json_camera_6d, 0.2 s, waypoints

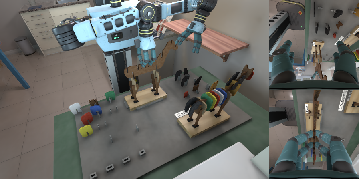R 57 -128 665, 7 76 65, 42 57 -71, 0, tips 18 -7 130, 19 8 130, -19 7 131, -19 -8 130. L 301 -251 801, -29 83 47, 53 55 -65, 112, tips 19 66 131, 19 -66 131, -19 -66 131, -19 66 131. Base. Camera 1419, -7 -73 -68
{"right": {"position": [0.057, -0.128, 0.665], "rotation": [0.903, -0.325, 0.280, 0.423, 0.567, -0.707], "gripper": 0.000, "thumb": [0.018, -0.007, 0.130], "index": [0.019, 0.008, 0.130], "middle": [-0.019, 0.007, 0.131], "ring": [-0.019, -0.008, 0.130]}, "left": {"position": [0.301, -0.251, 0.801], "rotation": [0.798, -0.058, 0.600, 0.526, 0.553, -0.646], "gripper": 0.112, "thumb": [0.019, 0.066, 0.131], "index": [0.019, -0.066, 0.131], "middle": [-0.019, -0.066, 0.131], "ring": [-0.019, 0.066, 0.131]}, "base": [0.000, 0.000, 0.000]}

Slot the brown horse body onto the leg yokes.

{"right": {"position": [0.057, -0.123, 0.669], "rotation": [0.903, -0.327, 0.278, 0.423, 0.564, -0.710], "gripper": 0.000, "thumb": [0.018, 0.020, 0.111], "index": [0.019, -0.033, 0.093], "middle": [-0.019, -0.035, 0.093], "ring": [-0.019, 0.033, 0.094]}, "left": {"position": [0.301, -0.250, 0.801], "rotation": [0.798, -0.058, 0.600, 0.526, 0.553, -0.646], "gripper": 0.112, "thumb": [0.019, 0.066, 0.131], "index": [0.019, -0.066, 0.131], "middle": [-0.019, -0.066, 0.131], "ring": [-0.019, 0.066, 0.131]}, "base": [0.000, 0.000, 0.000]}
